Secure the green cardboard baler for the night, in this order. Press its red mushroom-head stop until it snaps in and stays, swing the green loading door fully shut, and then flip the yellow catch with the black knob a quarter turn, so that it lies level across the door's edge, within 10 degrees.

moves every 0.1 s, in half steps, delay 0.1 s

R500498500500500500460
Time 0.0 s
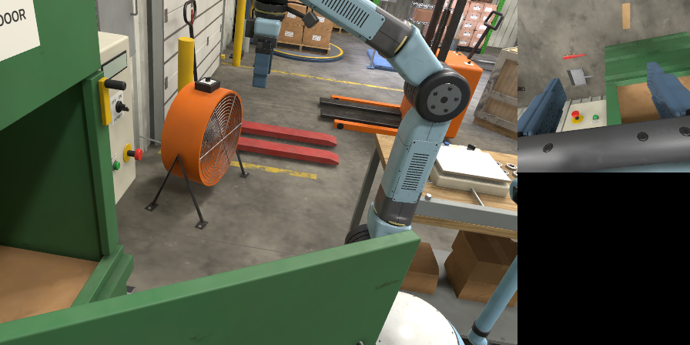C532 R512572465500600500489500401094e610566462

R485516514501500504460
R459544537500500510460
R437568554502500516460
R425580563503500520460
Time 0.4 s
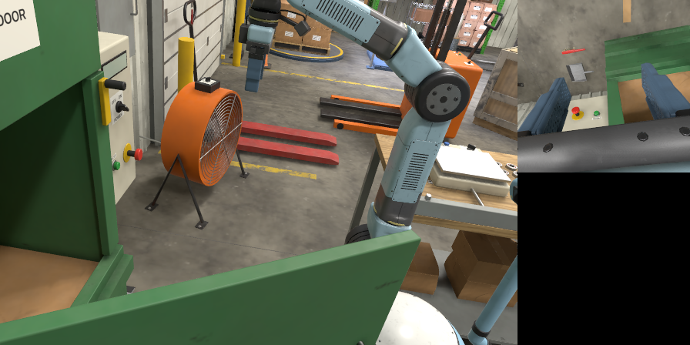C532 R506579470495600500489500401078e610566462

R422584568503500522460
R420586571501500522460
R420586571501500522460
R418586571503500522460
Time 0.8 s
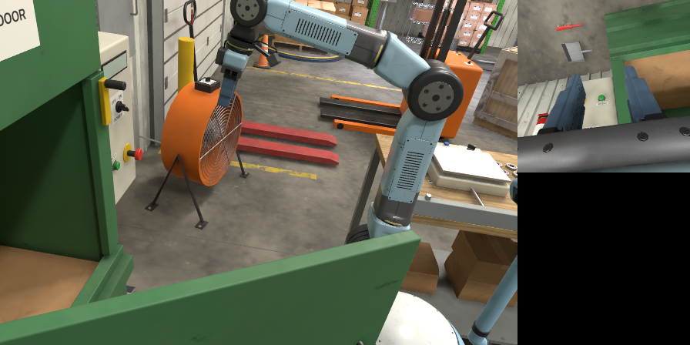C532 R487600486479598502489499401038e606566463

R418586571503500522462
R418586571504500524500
R420584571504500524500
R420584569503500522500
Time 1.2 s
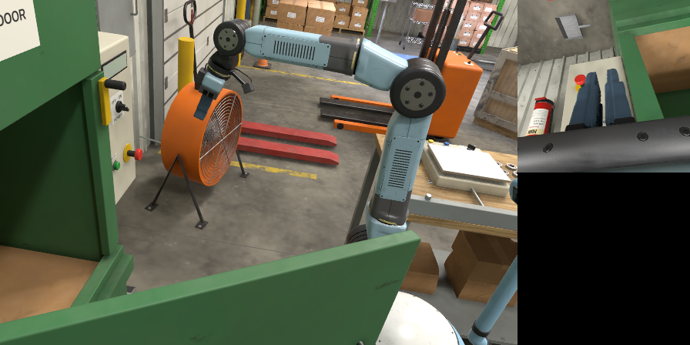C532 R472616500466594504489500401006e600566465

R420586569503500522500
R420584571501502522500
R420584571501502522500
R420584571503500522500
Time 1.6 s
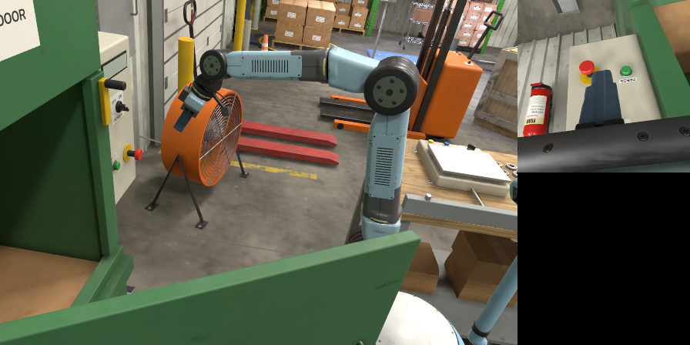C532 R455635514452588505489499401000e587568468

R425578565503500522500
R433570562503500520500
R453548542501500514500
R480520519
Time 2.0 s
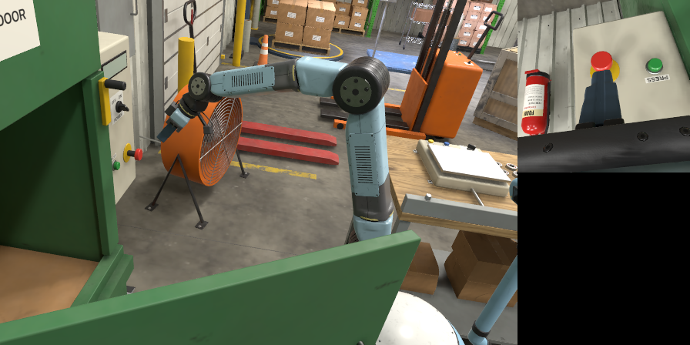C532 R439652529440580506489500401000e569572476

hold
hold
R500498500
hold
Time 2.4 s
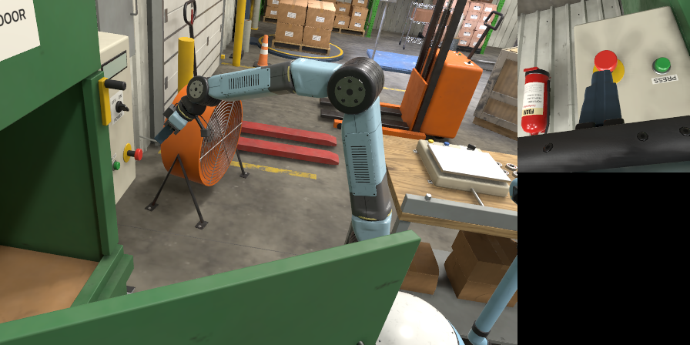C532 R439653529439579507489500401000e569572476

hold
R501494498
hold
hold
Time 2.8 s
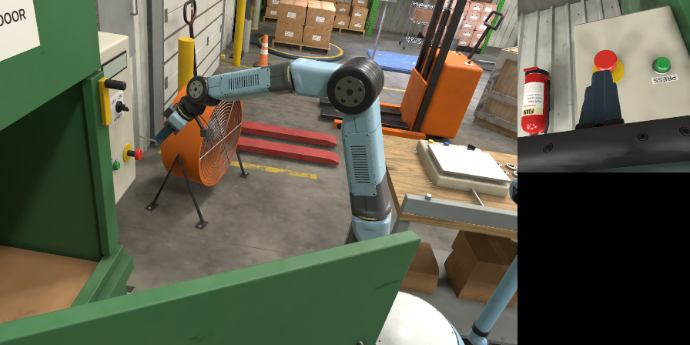C532 R439652529439579507489500401000e569572476

hold
R500500500
R492518502
R484538502
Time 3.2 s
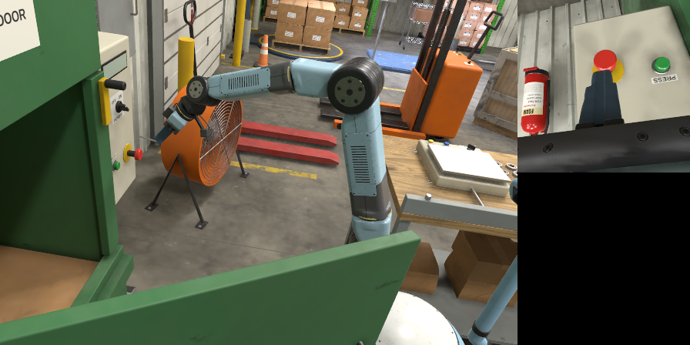C532 R438654529439579507489500401000e568573477

R476556502
R471564501
R466560502
R464544503
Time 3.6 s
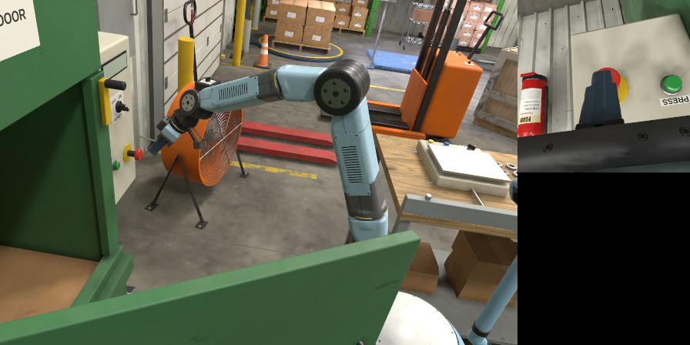C532 R433666529439579507489500401000e562575479

R467522502500500502500
R472506503
R480498503
R484498502
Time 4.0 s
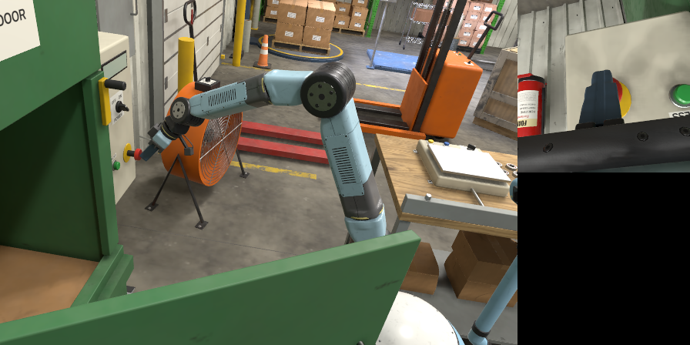C532 R426670530439579507489500401000e554579482

R484498502
R484498502
hold
hold
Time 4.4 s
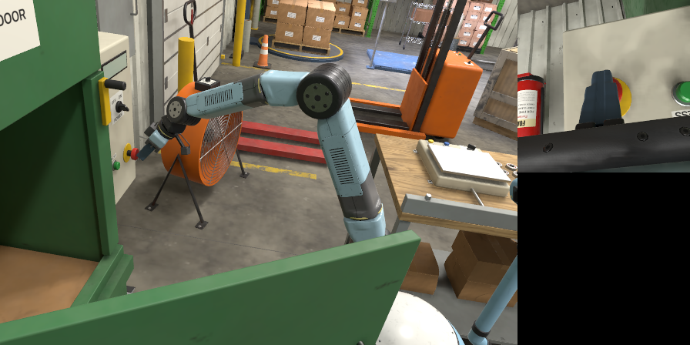C532 R424670530439579507489500401000e552580482

R520484497500500500500
R548470493500500498500
R576456482498500499500
R588452471497500497500
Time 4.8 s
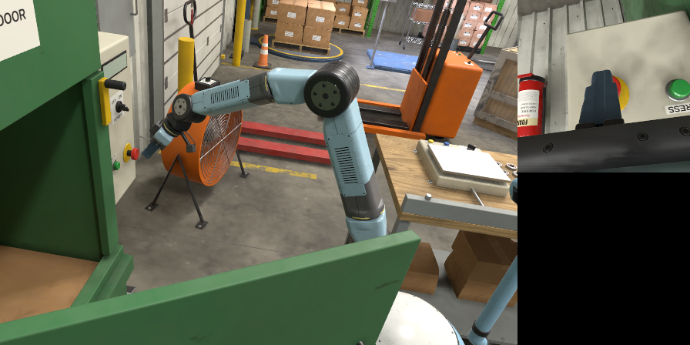C532 R432666528440580506489499401000e560576479

R591444457497498495500
R587442444496498493500
R583442428496500491500
R578442413494498491500
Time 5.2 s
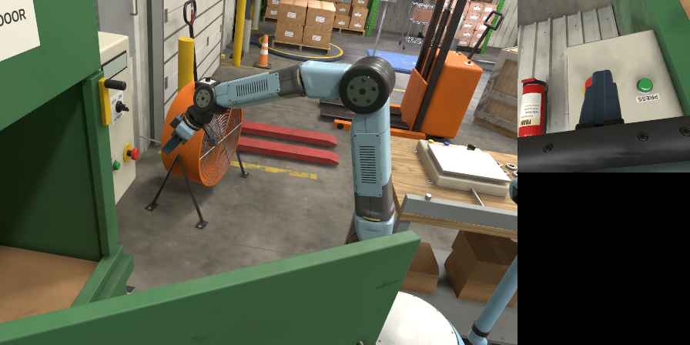C532 R449656519443582504490497401000e575570474

R571444403494498491500
R566444398494498491500
R565442394493498489500
R565442396493498489500
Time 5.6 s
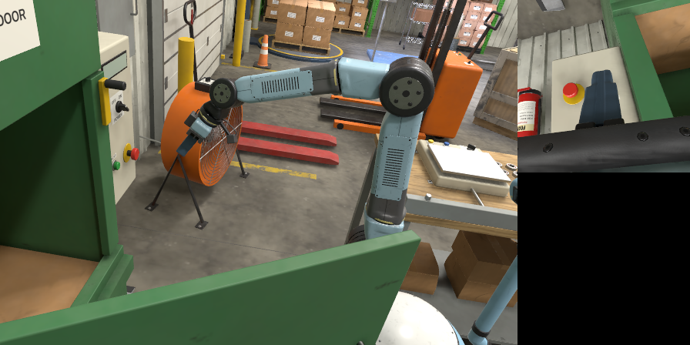C532 R465643495448586499490493401000e599566465

R565444394496498491500
R565444394494498491500
R565442394494498491500
R563442394493498489500
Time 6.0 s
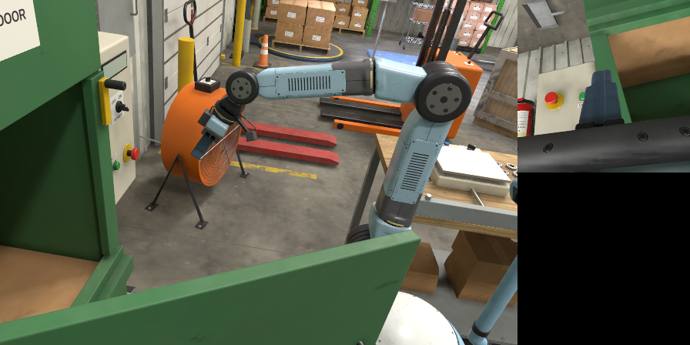C532 R477633475453588495491490401000e611566462

R563442394493498489500
R563444394494498491500
R565442394494498491500
R565442394494498491500
